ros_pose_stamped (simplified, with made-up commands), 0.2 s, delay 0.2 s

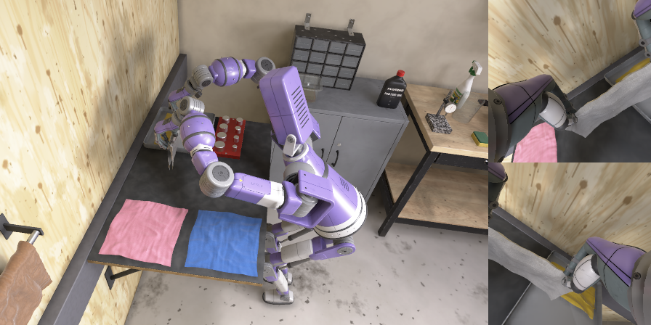R 608 -218 1077, 0 0 -100, 100 -1 0, 0, tips 15 33 123, 20 47 124, 5 49 124, -12 47 121. L 610 -26 1077, 0 0 -100, -100 1 0, 0, tips 15 -32 124, 20 -45 124, 5 -44 124, -12 -47 121. Base. Camera 306 992 1980, -1 -73 -69, -99 -8 9
right_pose: {position: {x: 0.6083, y: -0.2183, z: 1.0770}, orientation: {x: 0.709, y: 0.705, z: 0.000, w: 0.003}}
right_gripper: {position: 0.0001}
right_thumb: {thumb_x: 0.0154, thumb_y: 0.0328, thumb_z: 0.1232}
right_index: {index_x: 0.0200, index_y: 0.0467, index_z: 0.1243}
right_middle: {middle_x: 0.0046, middle_y: 0.0490, middle_z: 0.1244}
right_ring: {ring_x: -0.0124, ring_y: 0.0470, ring_z: 0.1211}
left_pose: {position: {x: 0.6101, y: -0.0259, z: 1.0767}, orientation: {x: -0.702, y: 0.712, z: -0.002, w: 0.001}}
left_gripper: {position: 0.0000}
left_thumb: {thumb_x: 0.0152, thumb_y: -0.0321, thumb_z: 0.1237}
left_index: {index_x: 0.0198, index_y: -0.0452, index_z: 0.1238}
left_middle: {middle_x: 0.0048, middle_y: -0.0441, middle_z: 0.1238}
left_ring: {ring_x: -0.0123, ring_y: -0.0472, ring_z: 0.1213}
base: {forward: 0.0000, left: 0.0000, turn_left: 0.000}

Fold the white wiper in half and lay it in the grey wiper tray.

right_pose: {position: {x: 0.6084, y: -0.2178, z: 1.0771}, orientation: {x: 0.709, y: 0.705, z: 0.000, w: 0.003}}
right_gripper: {position: 0.0000}
right_thumb: {thumb_x: 0.0163, thumb_y: 0.0426, thumb_z: 0.1201}
right_index: {index_x: 0.0196, index_y: 0.0388, index_z: 0.1207}
right_middle: {middle_x: 0.0047, middle_y: 0.0466, middle_z: 0.1232}
right_ring: {ring_x: -0.0124, ring_y: 0.0474, ring_z: 0.1216}
left_pose: {position: {x: 0.6101, y: -0.0252, z: 1.0767}, orientation: {x: -0.702, y: 0.712, z: -0.001, w: 0.001}}
left_thumb: {thumb_x: 0.0165, thumb_y: -0.0440, thumb_z: 0.1204}
left_index: {index_x: 0.0195, index_y: -0.0382, index_z: 0.1209}
left_middle: {middle_x: 0.0048, middle_y: -0.0435, middle_z: 0.1229}
base: {forward: -0.0017, left: -0.0653, turn_left: 0.001}
